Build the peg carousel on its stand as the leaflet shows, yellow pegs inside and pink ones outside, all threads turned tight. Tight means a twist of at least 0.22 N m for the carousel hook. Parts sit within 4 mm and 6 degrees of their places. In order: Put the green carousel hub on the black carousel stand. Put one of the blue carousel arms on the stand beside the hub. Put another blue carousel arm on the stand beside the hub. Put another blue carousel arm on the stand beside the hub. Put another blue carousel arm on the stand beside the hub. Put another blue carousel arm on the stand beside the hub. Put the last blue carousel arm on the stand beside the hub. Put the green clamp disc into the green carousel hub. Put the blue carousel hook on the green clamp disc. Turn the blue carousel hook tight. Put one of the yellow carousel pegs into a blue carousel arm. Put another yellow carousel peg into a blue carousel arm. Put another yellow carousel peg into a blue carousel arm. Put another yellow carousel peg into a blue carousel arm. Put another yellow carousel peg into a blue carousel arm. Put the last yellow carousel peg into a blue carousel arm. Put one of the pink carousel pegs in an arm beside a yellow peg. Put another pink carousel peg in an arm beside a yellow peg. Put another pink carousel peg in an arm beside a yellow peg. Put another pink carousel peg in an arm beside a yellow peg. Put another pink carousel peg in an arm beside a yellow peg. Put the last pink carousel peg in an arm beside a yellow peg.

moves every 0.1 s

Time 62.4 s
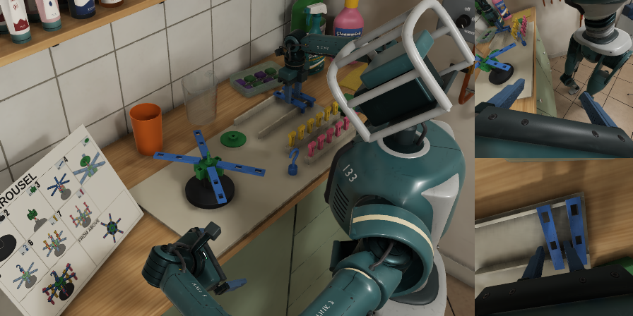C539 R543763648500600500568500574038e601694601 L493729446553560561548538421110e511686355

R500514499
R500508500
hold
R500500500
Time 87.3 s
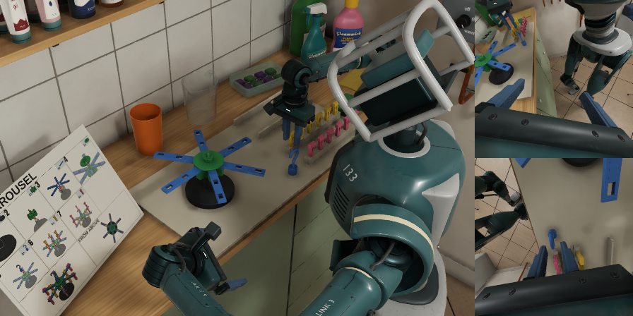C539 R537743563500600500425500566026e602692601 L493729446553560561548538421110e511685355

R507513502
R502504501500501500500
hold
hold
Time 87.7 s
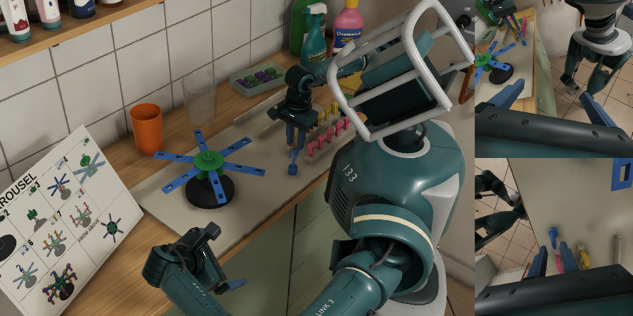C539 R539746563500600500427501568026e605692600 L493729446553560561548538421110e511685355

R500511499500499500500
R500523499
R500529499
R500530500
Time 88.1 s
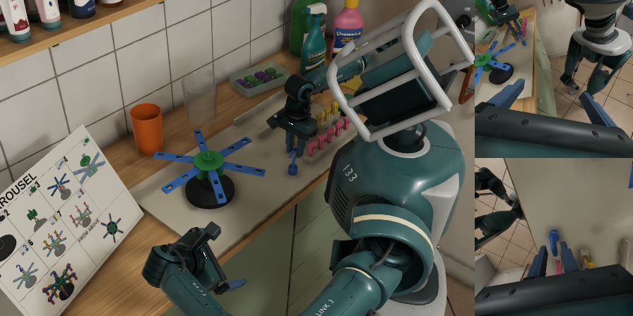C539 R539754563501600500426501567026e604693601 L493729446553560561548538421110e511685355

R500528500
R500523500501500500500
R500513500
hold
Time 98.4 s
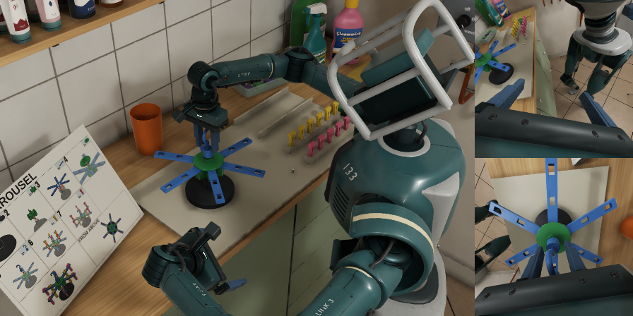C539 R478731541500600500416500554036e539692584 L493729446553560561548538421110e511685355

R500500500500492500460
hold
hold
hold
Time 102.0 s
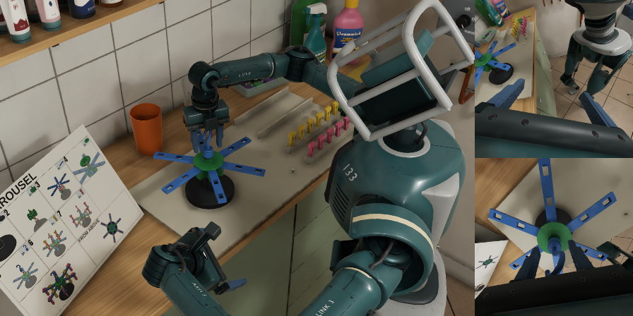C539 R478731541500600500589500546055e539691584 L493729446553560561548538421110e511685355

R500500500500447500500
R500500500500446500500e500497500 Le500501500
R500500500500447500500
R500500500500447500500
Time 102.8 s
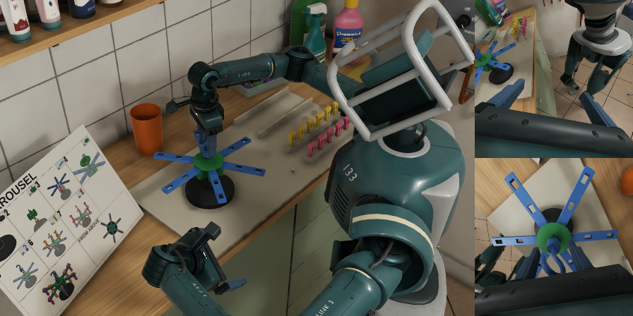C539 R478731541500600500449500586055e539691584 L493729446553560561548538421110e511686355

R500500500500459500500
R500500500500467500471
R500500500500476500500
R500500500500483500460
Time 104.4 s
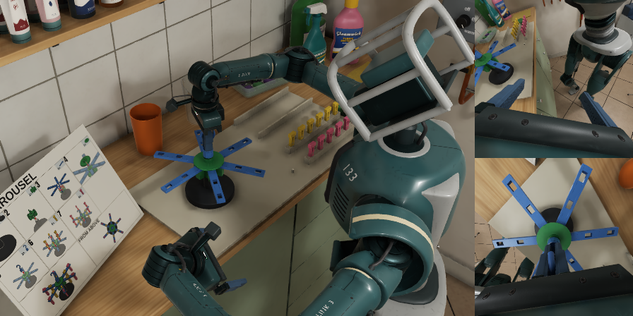C539 R478731541500600500474500597007e539692584 L493729446553560561548538421110e511686355

R499501500500555500500
R500501500500554500500
R500501500500554500500
R499501500500554500500
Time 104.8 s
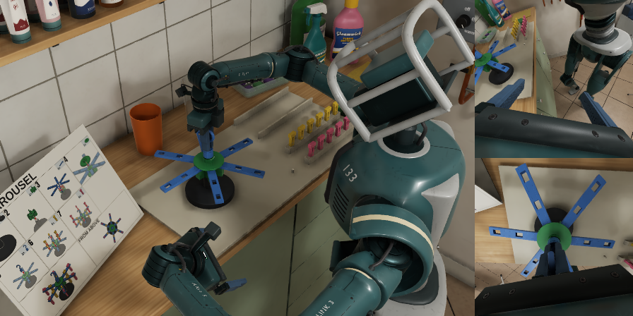C539 R478731541501600499554500584007e539691584 L493729446553560561548538421110e511686355

R499501500500554500500
R499501500500555501500
R499501500501555501500
R499501500501554500500
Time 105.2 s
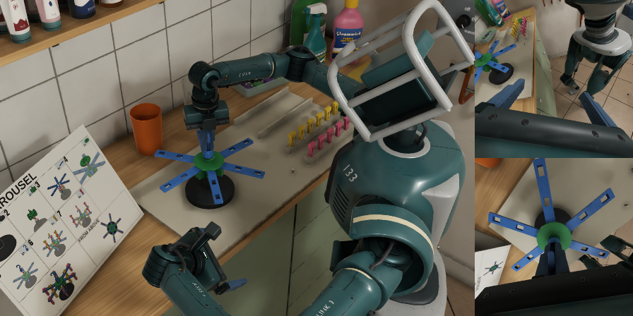C539 R478731541500600500599500516007e539691584 L493729446553560561548538421110e511686355

R499501500500551500500e500496500
R499501500500546501500
R499501500501535501500
R499501500500524500500
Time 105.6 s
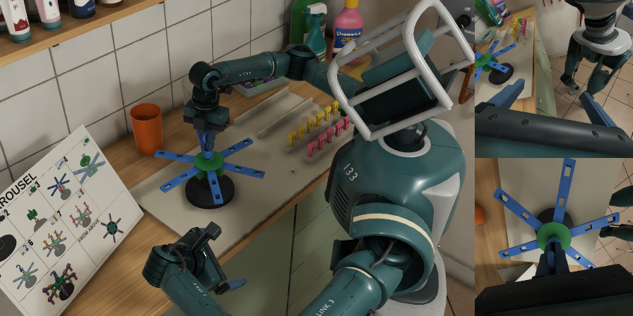C539 R478731541500600500590500456007e539690585 L493729446553560561548538421110e511685355

R499501500500512500500
R499501500500504500500
hold
hold
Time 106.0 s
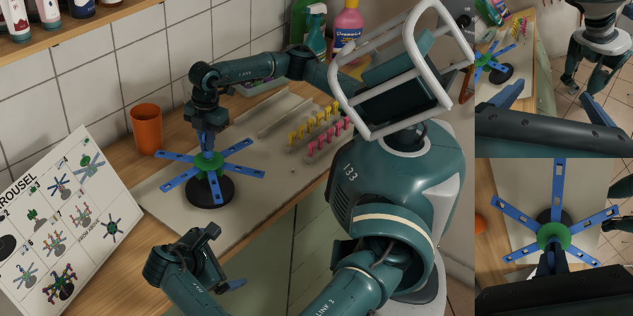C539 R478731541500600499586500450007e539690585 L493729446553560561548538421110e511685355

R499501500500492501540
R499501500500484501540
R499500500500476500540
R500500500500468500536
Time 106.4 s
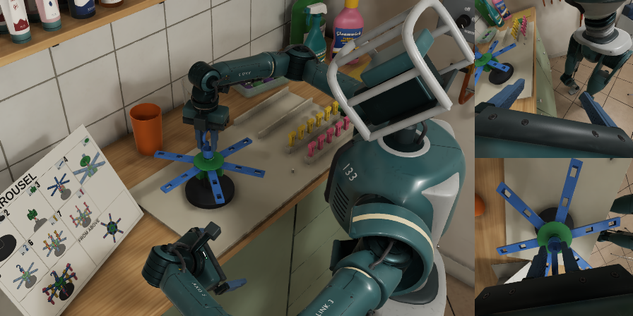C539 R478731541500600499597500476032e539691585 L493729446553560561548538421110e511685355

R500500500500460500500
R500500500500454500500
R500500500500449500500
R500500500500447500500
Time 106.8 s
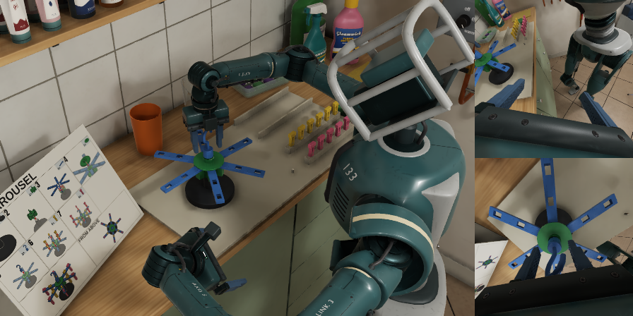C539 R478731541500600499588500547055e539691584 L493729446553560561548538421110e511685355

R500500500500447500500
R500500500500447500500
R500500500500447501500
R500500500500447501500
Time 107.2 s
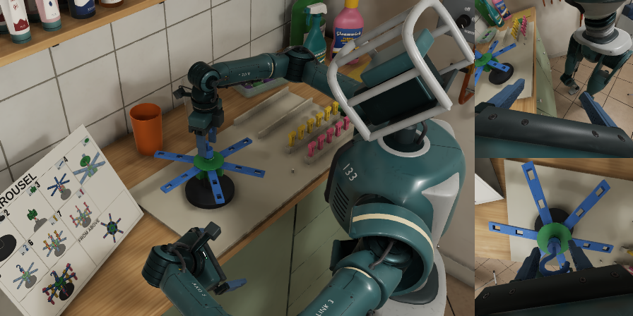C539 R478731541500600500536500593055e539691584 L493729446553560561548538421110e511685355

R500500500500446500500
R500500500500447499500
R500500500500448500500
R500500500500452500500
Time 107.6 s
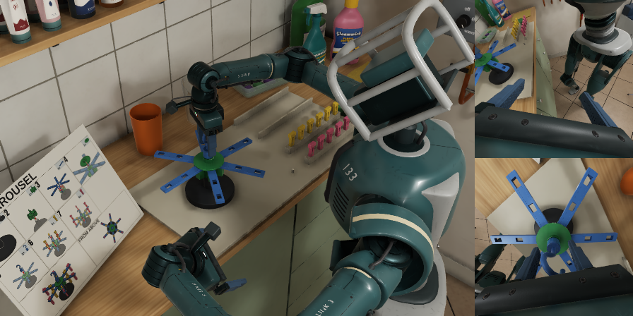C539 R478731541500600500448500586055e539692584 L493729446553560561548538421110e511685355

R500500500500459500500
R500500500500467500471
R500500500500476500500
R500500500500484500460
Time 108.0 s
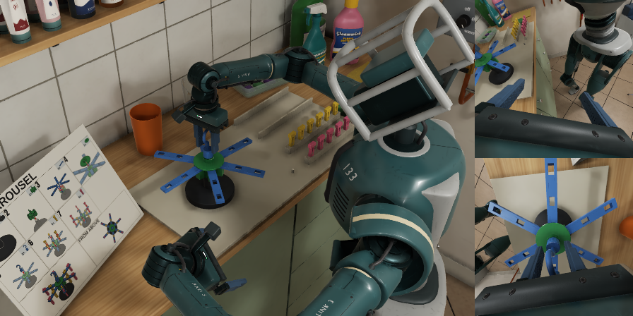C539 R478731541500600500416500554036e539692584 L493729446553560561548538421110e511685355

R500500500500492500460
hold
R500501500500500500500
hold
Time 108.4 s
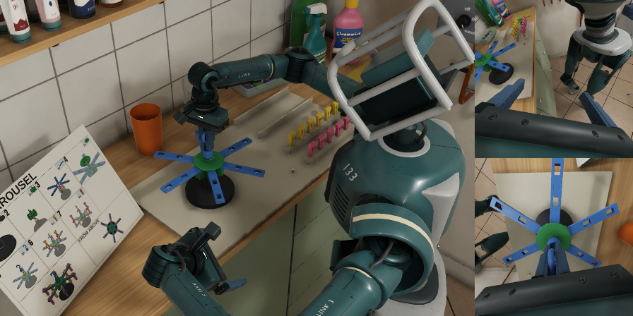C539 R478731541500600500413500550008e539692584 L493729446553560561548538421110e511685355

R500500501
R500500501500502500500
R500500501500509500500e501496500 Le500501500
R500500501500519500500
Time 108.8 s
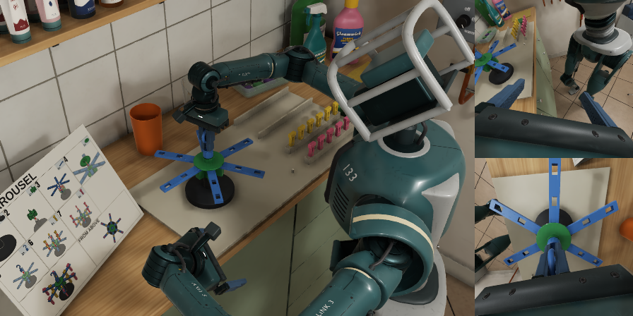C539 R478731541500600500419500558007e539691584 L493729446553560561548538421110e511685355

R500500501500533500500
R500500500500544500500
R500500500501550500500
R500500500501552500500
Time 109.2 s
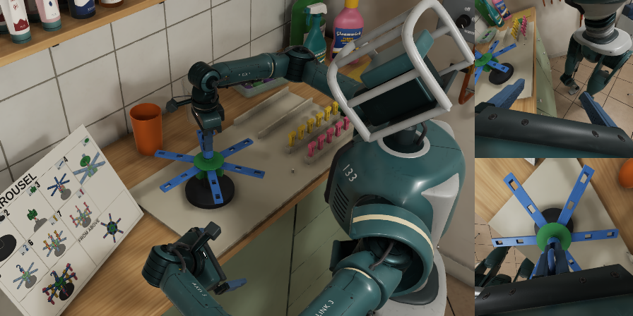C539 R478731541500600500474500597007e539691584 L493729446553560561548538421110e511685355

R500500500500554500500
R500500500500554500500
R499500500500555500500
R499500500500555500500
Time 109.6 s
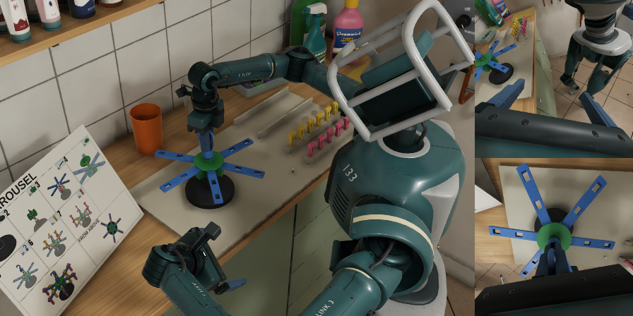C539 R478731541500600500554500584007e539692584 L493729446553560561548538421110e511685355

R499500500500555500500e500497500
R499500500500554500500
R499500500500555501500
R499500500500555501500
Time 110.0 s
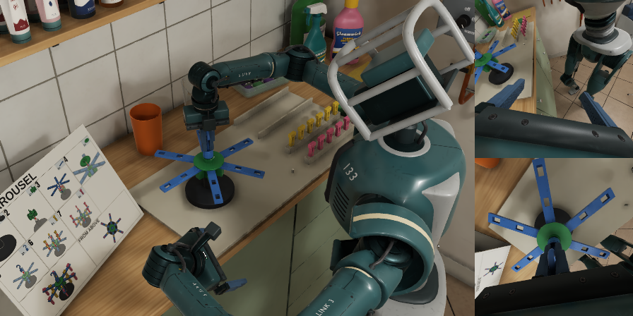C539 R478731541500600500599500516007e539691584 L493729446553560561548538421110e511685355

R499500500500551500500
R499500500500546500500
R499500500500535501500
R499500500500524501500
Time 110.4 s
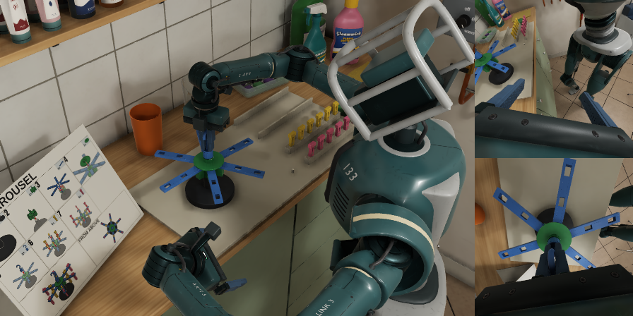C539 R478731541500600500590500456007e539691585 L493729446553560561548538421110e511685355

R499500500500512501500
R499500500500504501500
hold
hold
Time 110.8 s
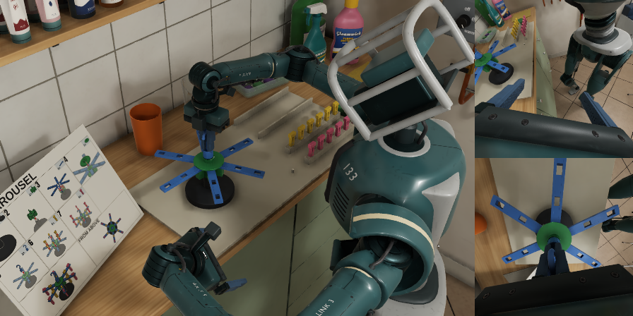C539 R478731541500600500586500450007e539691585 L493729446553560561548538421110e511685355

R499500500500493500540
R499500500500485500540
R499500500500476501540
R500500500500468501534
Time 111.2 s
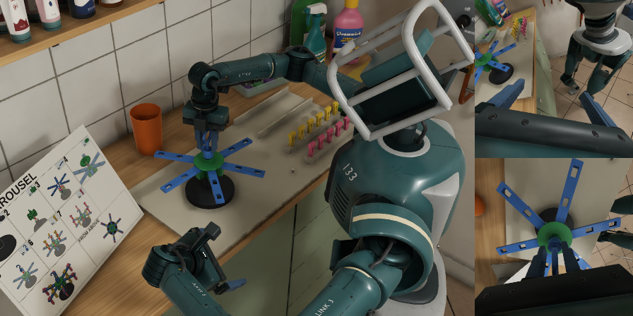C539 R478731541499600500597501476034e539691584 L493729446553560561548538421110e511685355

R500500500500460500500
R500500500500453500500e500497500 Le500501500
R500500500500449500500
R501500500500448500500
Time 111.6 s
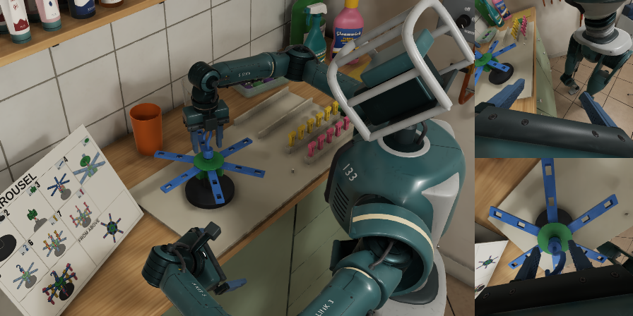C539 R478731541500600499588500547055e539691585 L493729446553560561548538421110e511685355

R501500500500447500500
R500500500500447500500
R500500500500446500500
R500500500500446500500
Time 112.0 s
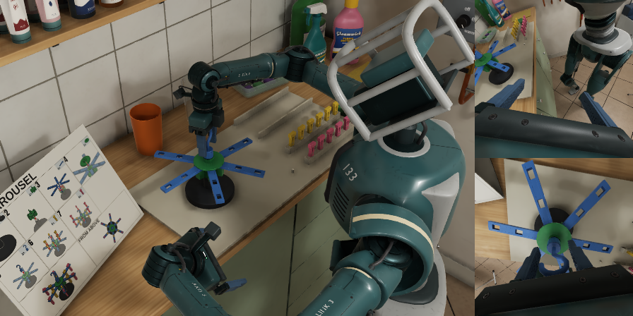C539 R478731541500600500526500597055e539691584 L493729446553560561548538421110e511685355

R500500500500447500500
R500500500500447500500
R500500500500449500500
R500500500500452500500
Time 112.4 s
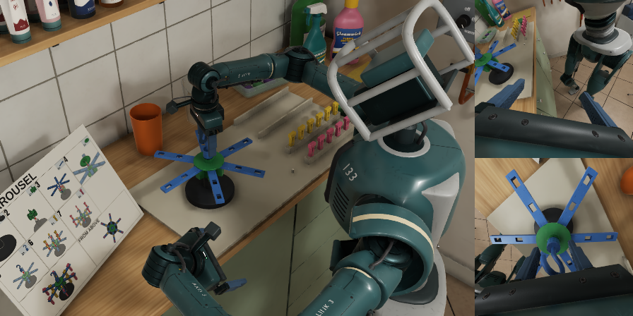C539 R478731541500600500449500586055e539692584 L493729446553560561548538421110e511685355

R500500500500459500500
R500500500500466500471
R500500500500476500500
R500500500500483500460
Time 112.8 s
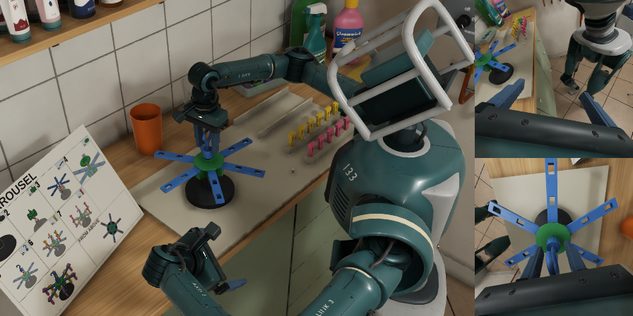C539 R478731541500600500416500554037e539692584 L493729446553560561548538421110e511685355

R500500500500491500460
hold
hold
hold
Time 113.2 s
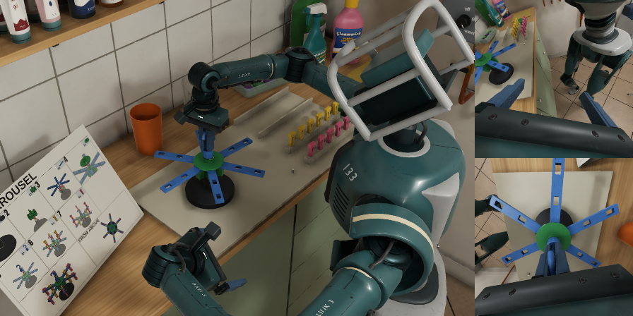C539 R478731541500600500413500550008e539692584 L493729446553560561548538421110e511685355

hold
R499500500500502500500
R499500500500510500500
R500500500500520500500
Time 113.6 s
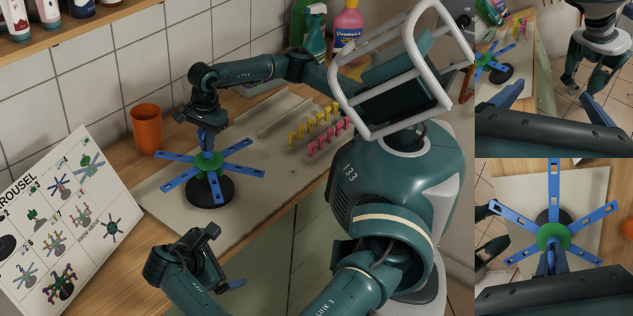C539 R478731541501600500419501559007e539692584 L493729446553560561548538421110e511685355

R500500500500532500500e502497501
R500500500500543500500
R499500500500550500500
R499500500500553500500
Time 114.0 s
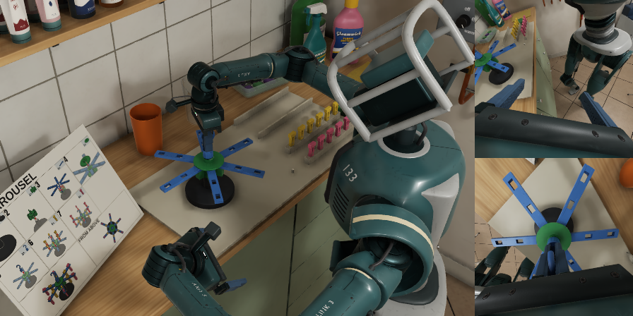C539 R478731541501600500474501597007e539691584 L493729446553560561548538421110e511686355

R499500500500554501500
R499500500500554501500
R499500500500555500500
R499500500500555500500
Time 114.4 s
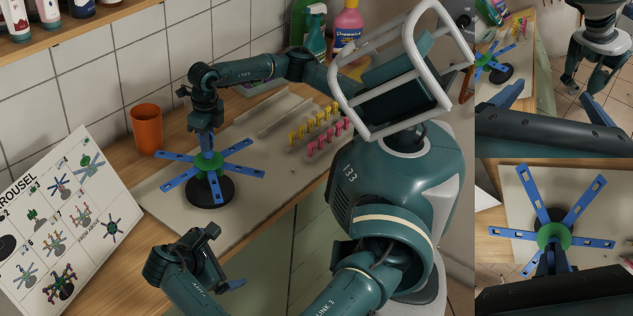C539 R478731541501600499554500584007e539692584 L493729446553560561548538421110e511686355

R499500500501554501500
R499500500501555501500e500497500
R499500500500555501500
R499500501500553501500
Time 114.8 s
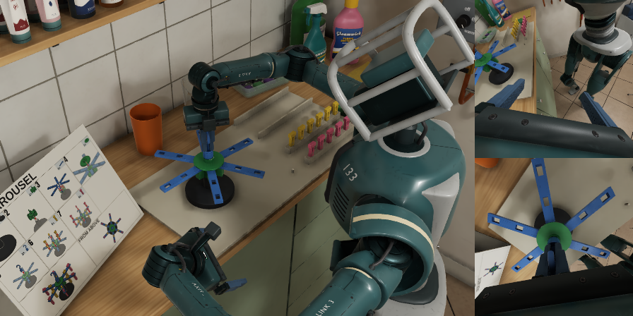C539 R478731541500600499599500516007e539691585 L493729446553560561548538421110e511685355

R499500500500550500500
R499500500501547500500
R499500500501536501500
R499500501500524501500
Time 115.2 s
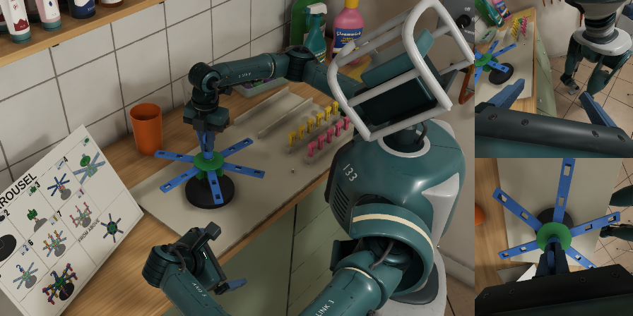C539 R478732541500600500590500456007e539691584 L493729446553560561548538421110e511685355

R499500501500512501500
hold
hold
R499500500500493500540
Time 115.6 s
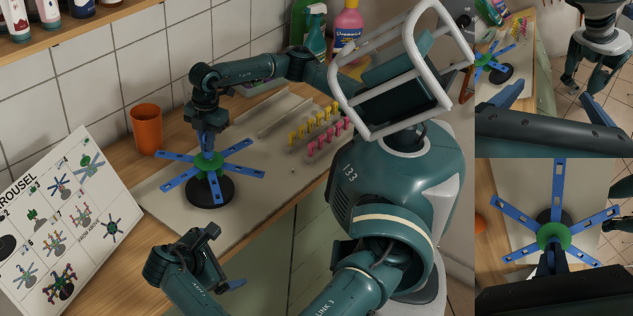C539 R478732541500600500587500451008e539691585 L493729446553560561548538421110e511685355

R499500500500485500540
R500500500500476501540
R500500500500468501533
R500500501500460500500
